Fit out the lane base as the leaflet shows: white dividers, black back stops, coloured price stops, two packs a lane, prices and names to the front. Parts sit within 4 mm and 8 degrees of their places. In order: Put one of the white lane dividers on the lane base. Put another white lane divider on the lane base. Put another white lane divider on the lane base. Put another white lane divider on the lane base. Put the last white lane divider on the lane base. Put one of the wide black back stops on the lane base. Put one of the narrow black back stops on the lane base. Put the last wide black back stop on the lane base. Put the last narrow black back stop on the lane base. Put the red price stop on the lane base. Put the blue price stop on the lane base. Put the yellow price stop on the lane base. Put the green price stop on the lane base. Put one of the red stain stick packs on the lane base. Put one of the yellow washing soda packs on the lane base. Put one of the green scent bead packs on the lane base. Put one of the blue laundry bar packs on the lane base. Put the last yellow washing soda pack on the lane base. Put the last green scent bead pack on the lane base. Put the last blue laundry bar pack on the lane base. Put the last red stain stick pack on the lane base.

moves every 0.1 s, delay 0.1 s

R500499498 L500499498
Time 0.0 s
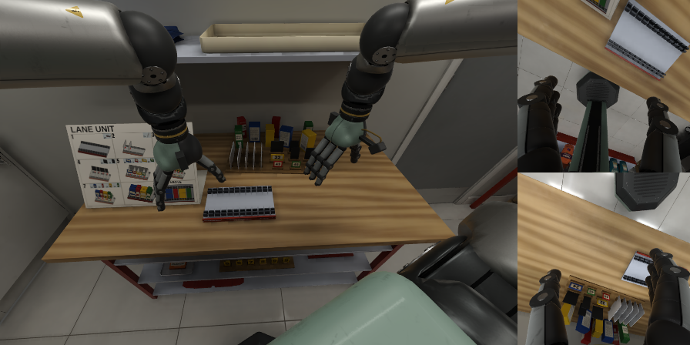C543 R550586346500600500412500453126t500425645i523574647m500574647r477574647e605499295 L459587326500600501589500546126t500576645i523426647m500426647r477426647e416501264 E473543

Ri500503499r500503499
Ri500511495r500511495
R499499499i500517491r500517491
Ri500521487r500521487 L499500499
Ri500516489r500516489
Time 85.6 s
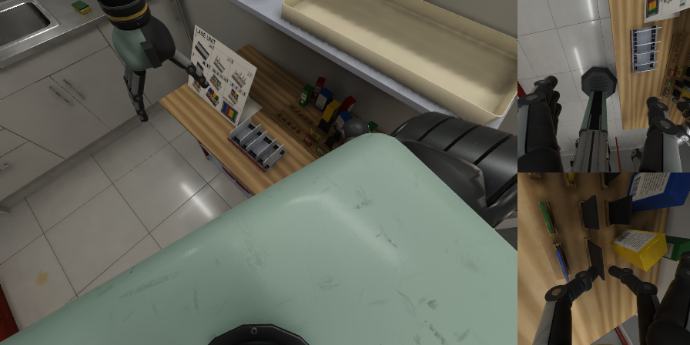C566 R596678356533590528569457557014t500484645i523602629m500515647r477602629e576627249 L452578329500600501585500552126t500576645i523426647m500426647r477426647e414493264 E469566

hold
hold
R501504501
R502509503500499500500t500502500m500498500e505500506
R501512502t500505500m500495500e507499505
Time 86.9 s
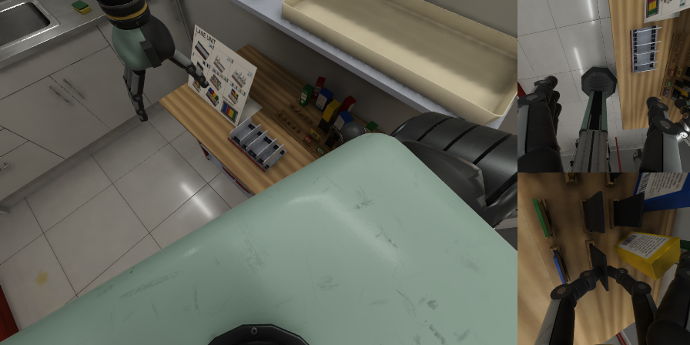C566 R597684357533590528569457558000t500490645i523601630m500508647r477600631e579626250 L452578329500600501585500552126t500576645i523426647m500426647r477426647e414492264 E469566

R499486499t500511495i500494505m500484492r500494505
R496481499499499500500i500494505r500494505
R491479499498498500500i500493505r500493505
R478480500497496501500i500494504m500485493r500493504
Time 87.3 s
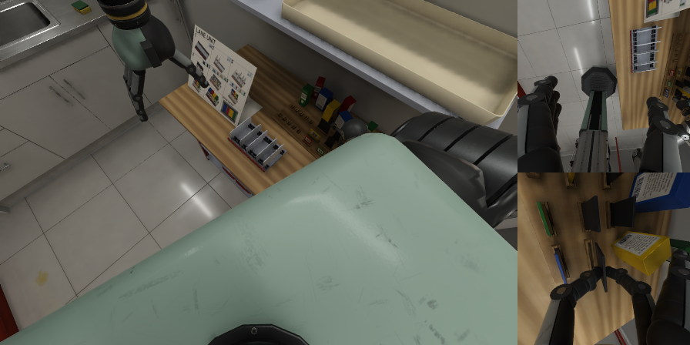C566 R596678357532591527568458559000t500490644i523594636m500507646r477594637e576628250 L452578329500600501585500552126t500576645i523426647m500426647r477426647e414492264 E469566

R465481500496494502500
R455484503495492502500i500495503r500494503
R452487507495491502500i500495503r500493504
R450489511496491503500
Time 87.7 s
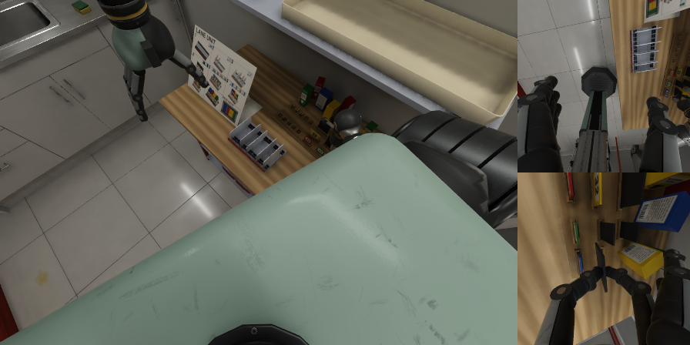C566 R580671358528593525563463568000t500490644i523588641m500507646r477586641e571630256 L452578329500600501585500552126t500576645i523426647m500426647r477426647e414492264 E469566

R450491513496491503500i500496502r500494503
R450493513496491503500
R450493513497491503500
R449493513497491503500i500497501r500498501
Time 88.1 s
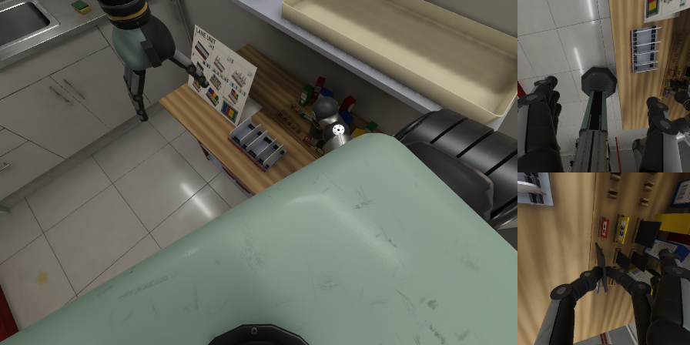C566 R558668364521595522555470578000t500490644i523583643m500507646r477579645e565632266 L452578329500600501585500552126t500576645i523426647m500426647r477426647e414492264 E469566

R450493512497491503500
R450493511497491504500i500497501
R449494510497490504500i500497501
R449495509497490503500
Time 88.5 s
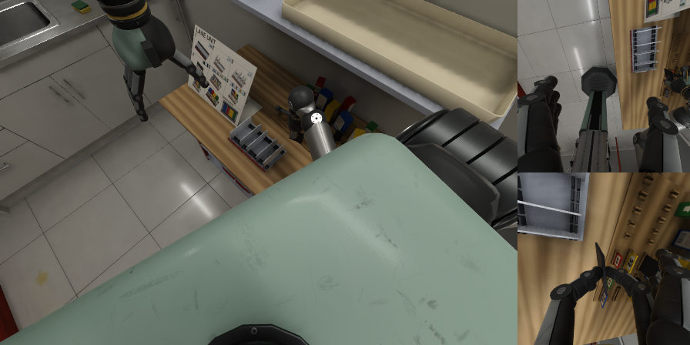C566 R536666370513597520545476586000t500490644i523579644m500507646r477578645e555633276 L452578329500600501585500552126t500576645i523426647m500426647r477426647e414492264 E469566

R450496510497491503500
R458498508497492503500
R466499506498493503500
R477502504499496502500
